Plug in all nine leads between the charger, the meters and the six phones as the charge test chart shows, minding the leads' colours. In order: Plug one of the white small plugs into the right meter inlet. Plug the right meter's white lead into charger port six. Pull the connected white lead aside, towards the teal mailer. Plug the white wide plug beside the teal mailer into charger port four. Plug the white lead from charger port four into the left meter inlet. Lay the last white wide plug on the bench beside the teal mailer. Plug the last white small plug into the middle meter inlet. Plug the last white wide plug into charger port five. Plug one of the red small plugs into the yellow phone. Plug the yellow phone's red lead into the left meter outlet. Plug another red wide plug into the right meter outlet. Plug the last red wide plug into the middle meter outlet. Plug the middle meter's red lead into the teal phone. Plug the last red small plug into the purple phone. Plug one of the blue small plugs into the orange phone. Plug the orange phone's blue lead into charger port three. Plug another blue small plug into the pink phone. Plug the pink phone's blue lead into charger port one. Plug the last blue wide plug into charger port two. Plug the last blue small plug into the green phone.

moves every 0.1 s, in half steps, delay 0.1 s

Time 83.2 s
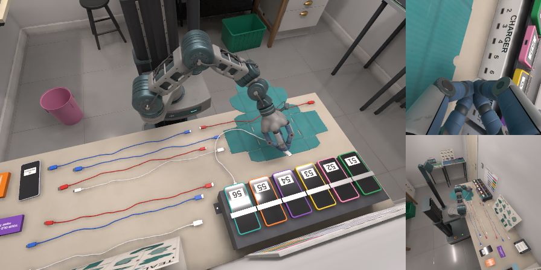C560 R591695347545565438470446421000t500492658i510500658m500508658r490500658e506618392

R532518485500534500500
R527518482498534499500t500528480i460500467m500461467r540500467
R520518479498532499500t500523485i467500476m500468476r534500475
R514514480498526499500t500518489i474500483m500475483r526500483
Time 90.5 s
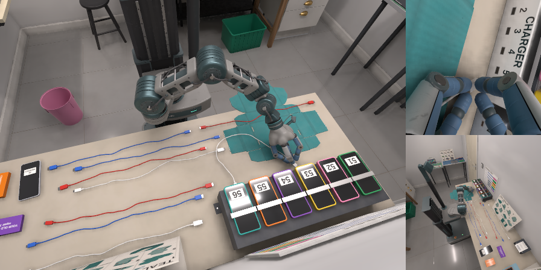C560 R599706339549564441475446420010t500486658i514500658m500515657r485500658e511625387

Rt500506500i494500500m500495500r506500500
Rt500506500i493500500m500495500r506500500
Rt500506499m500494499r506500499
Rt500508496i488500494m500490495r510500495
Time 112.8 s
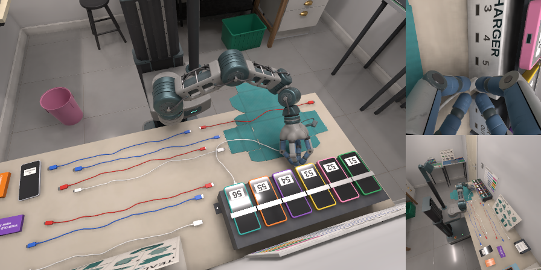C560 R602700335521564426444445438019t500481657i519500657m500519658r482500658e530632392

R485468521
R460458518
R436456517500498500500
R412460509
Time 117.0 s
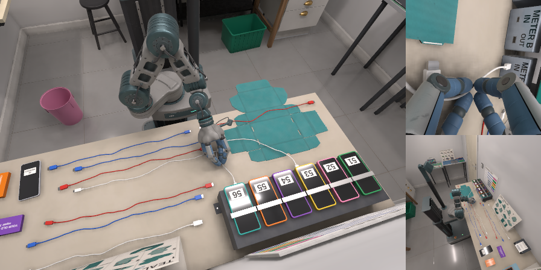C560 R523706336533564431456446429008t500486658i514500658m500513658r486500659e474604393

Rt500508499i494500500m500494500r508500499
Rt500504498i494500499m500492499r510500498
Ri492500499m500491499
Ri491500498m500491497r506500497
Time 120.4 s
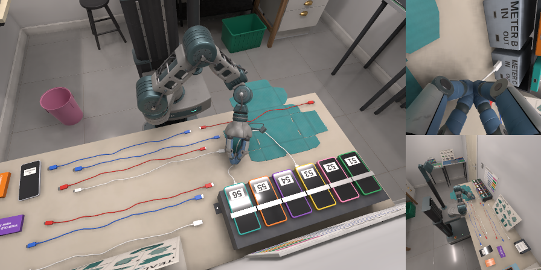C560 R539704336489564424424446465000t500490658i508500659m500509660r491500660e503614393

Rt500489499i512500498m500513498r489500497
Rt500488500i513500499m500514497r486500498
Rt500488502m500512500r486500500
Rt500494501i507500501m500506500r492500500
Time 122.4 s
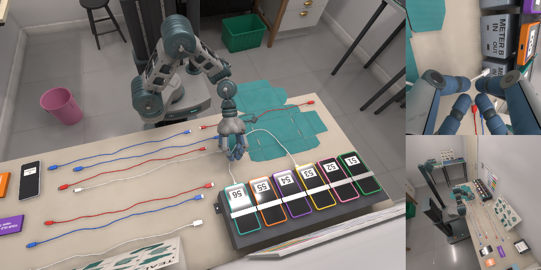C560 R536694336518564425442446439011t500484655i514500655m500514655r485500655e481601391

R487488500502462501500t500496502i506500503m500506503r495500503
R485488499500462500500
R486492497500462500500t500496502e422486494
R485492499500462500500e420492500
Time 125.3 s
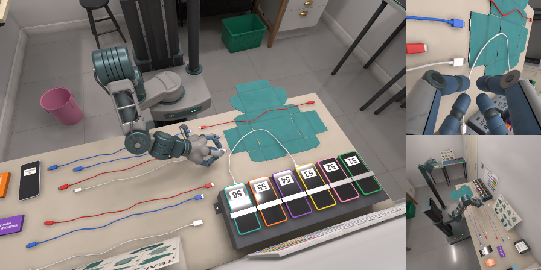C560 R519693341573564524566445448020t500480658i520500657m500519658r481500657e443606363

R503528526502514501500t500510495i485500493m500485493r514500493
R503538533500520500500t500504498i494500497m500493497r506500497
R503542533498520499500t500510496i485500492m500484492r515500492
R504540527500516500500t500515491i477500484m500476483r523500484
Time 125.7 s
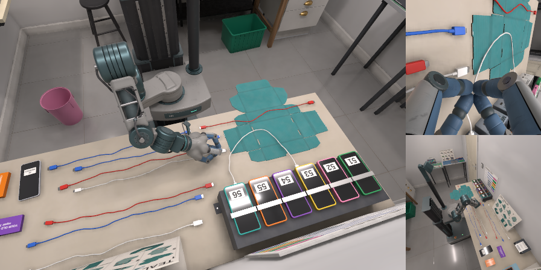C560 R520700347575564516559445440005t500487654i512500654m500511654r489500654e444605367

R504534518500510500500t500516490i475500482m500474481r525500482e507510504
R503524508t500494504i506500504m500505503r494500504
R501518503t500494503i505500503m500504502r495500503
R503510499
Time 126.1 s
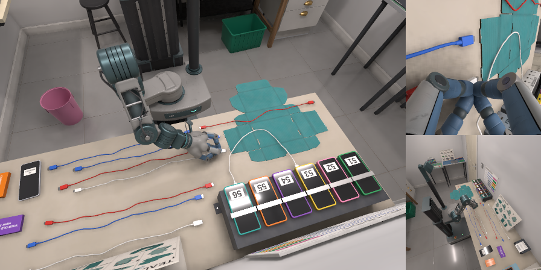C560 R521706349576564512556445438008t500486656i513500655m500513655r488500655e445607366

Rt500499500i501500500r499500500
Rt500506497i491500495m500491495r509500495
Rt500501502i500500502m500500502r500500502
Rt500501502i501500503m500500503r499500503
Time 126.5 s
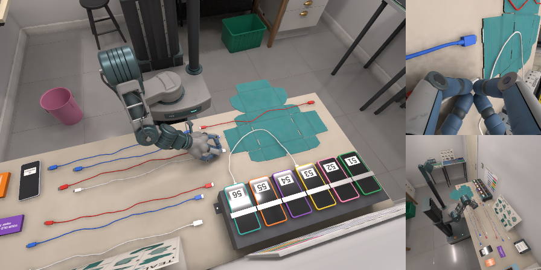C560 R521706349576564512556445438006t500487655i511500654m500512655r489500654e445608366

Rt500500502i501500503r499500503
Rt500504500i497500501m500497501r503500501
Rt500505500i495500500m500495500r505500500
Rt500505500i495500500m500494500r505500500
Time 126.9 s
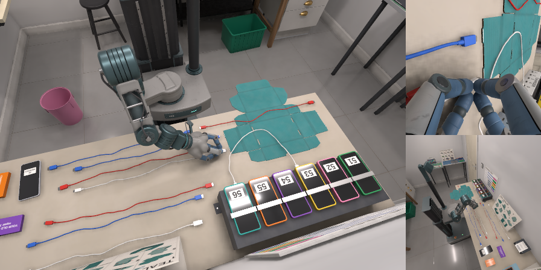C560 R521706349576564512556445438005t500488658i512500658m500512658r488500658e445608366

Rt500505500i494500500m500494499r506500500
Rt500507497i490500495m500489495r510500495
Rt500519489i473500483m500472482r527500483
Rt500528480i459500467m500458467r540500468
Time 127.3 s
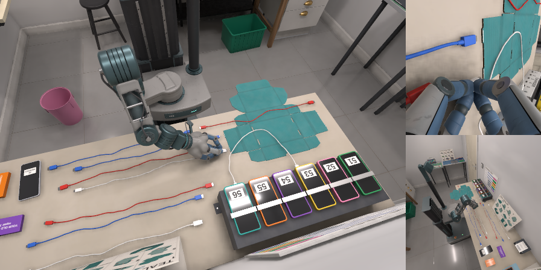C560 R521706349576564512556445438000t500491658i510500659m500510659r491500658e445608366

Rt500530478i457500463m500456462r542500463
hold
hold
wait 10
R500498500
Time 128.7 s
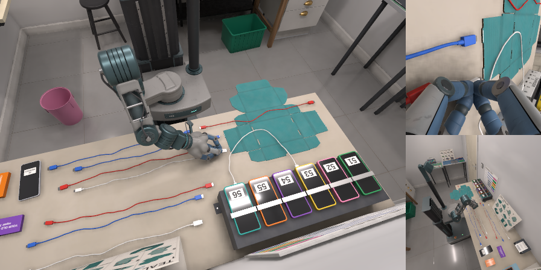C560 R521706349576564512556445438000t500491658i509500658m500509658r491500658e445608366

R500494500
R500488500
R497478496
R493472492
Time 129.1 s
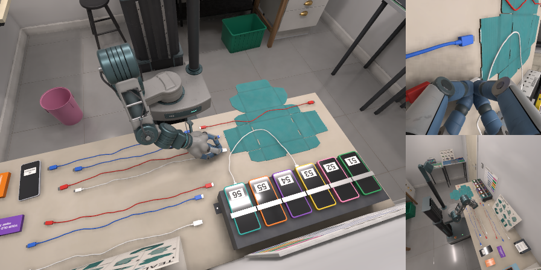C560 R521704349576564512556446438000t500491658i509500658m500509658r491500658e445606367

R488468487
R488468485
R492478489
hold
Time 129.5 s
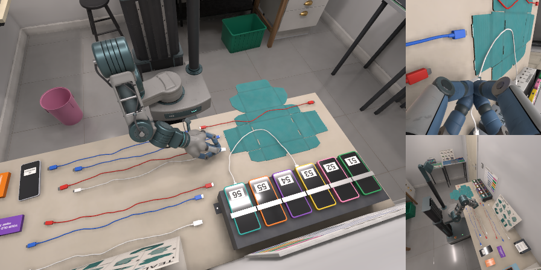C560 R519698346576564512556445438000t500491658i509500658m500509658r491500658e442604370

hold
hold
R523488503500502500500
R550478503500506500500
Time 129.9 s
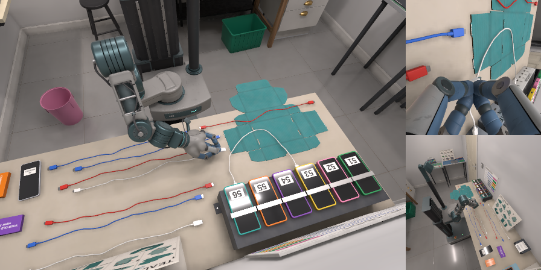C560 R520697346576564512556446437000t500491658i509500658m500509658r491500658e442604370

R579476508500510500500
R595480512500514500500
R603486514500516500500
R605490517500518500500
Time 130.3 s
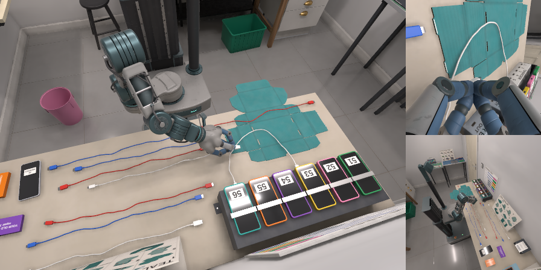C560 R539693348577564506550446432000t500491658i509500658m500509658r491500658e451601373

R605494519500520500500
R605496522498520499500e558502518
R605498522498520499500
R605500524498522499500
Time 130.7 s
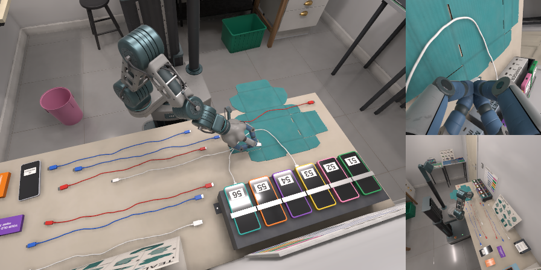C560 R561692352577564495541446426000t500491658i509500658m500509658r491500658e464601376

R605502522500522500500
R606500525498520499500
R605502524498518499500
R605502526498514499500
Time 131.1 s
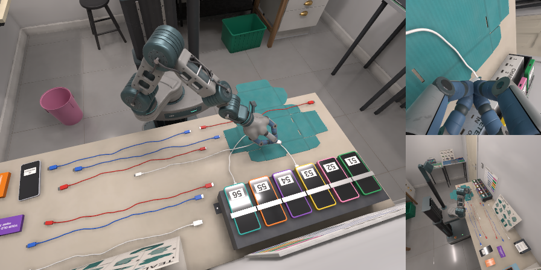C560 R583693357575564485530446421000t500491658i509500658m500509658r491500658e480604378

R605502524500510500500
R603504523
R604504521e581538508
R606504520498502499500
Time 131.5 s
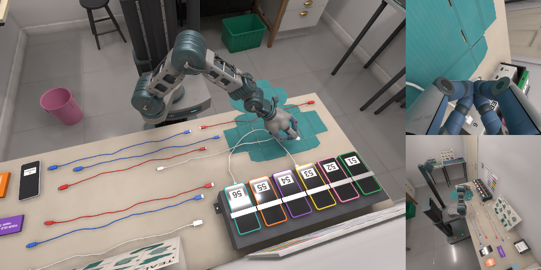C560 R605693361574564482527446420000t500491658i509500658m500509658r491500658e498610380

R605502519
R598504514498502499500
R564504501498514499500
R524506488498526499500
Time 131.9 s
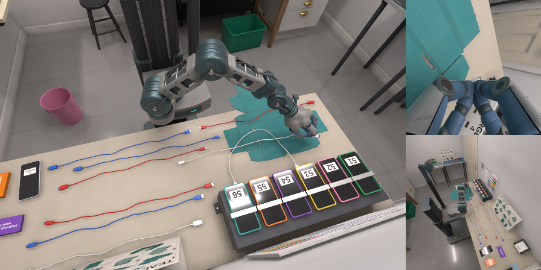C560 R624694364574564479524446419000t500491658i509500658m500509658r491500658e513616382

R497506483500532500500
R488508483500536500500
R488508485498536499500
R487506487498536499500
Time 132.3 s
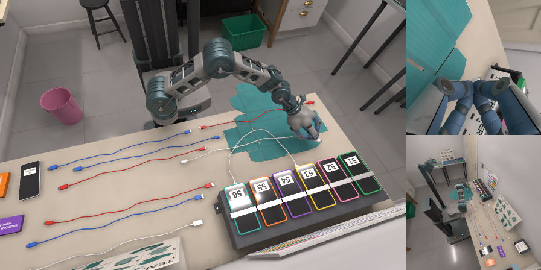C560 R622695360567564462504446416000t500491658i509500658m500509658r491500658e518618388

R487506487499536502500
R488506487499536502500
R489506486500536500500
R490506484500536500500
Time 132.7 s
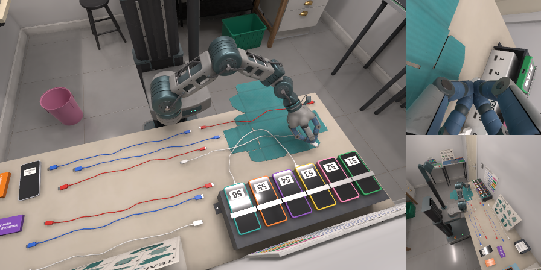C560 R619697357555564447482446417000t500491658i509500658m500509658r491500658e524621393

R492506485498536499500
R491508487497536501500
R492508485499536502500
R494506481500536500500
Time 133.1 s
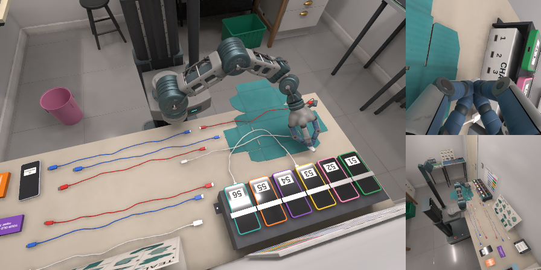C560 R617698353539564434462446425000t500491658i509500658m500509658r491500658e532626398

R495508479500534500500
R496510478499532502500
R499510475498526499500
R502508474498516499500
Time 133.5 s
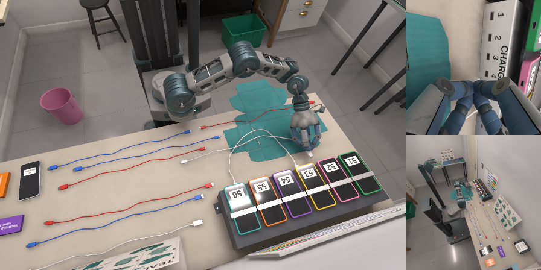C560 R616700349523564427446446435000t500491658i509500658m500509658r491500658e542631400

R500504482
R499502493500502500500
hold
hold
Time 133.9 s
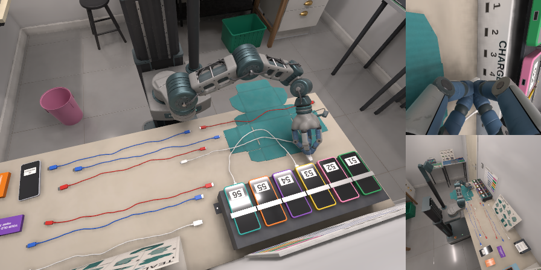C560 R616701346521564426444446437000t500491658i509500658m500509658r491500658e544633400

R505502494
R511506488
R512506486
R509504487
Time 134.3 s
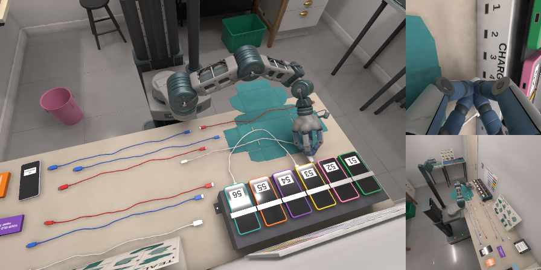C560 R618702344521564426444446437000t500491658i509500658m500509658r491500658e545634399

R505502489
R505502489
R504500493
R501500494
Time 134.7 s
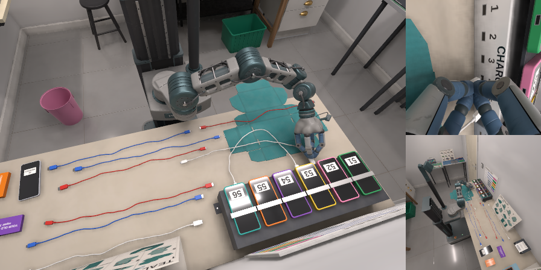C560 R619702342521564426444446437000t500491658i509500658m500509658r491500658e546635398

R501500494
R502500492
R502498492
R502498492
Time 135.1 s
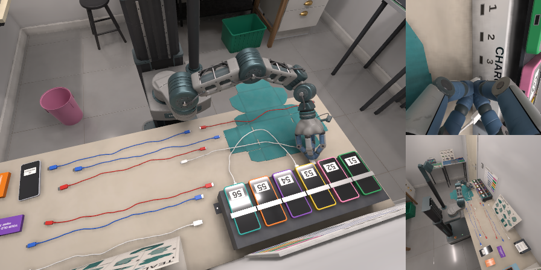C560 R619702341521564426444446437000t500491658i509500658m500509658r491500658e546635397

R501500489
R501500489
R501500489
hold
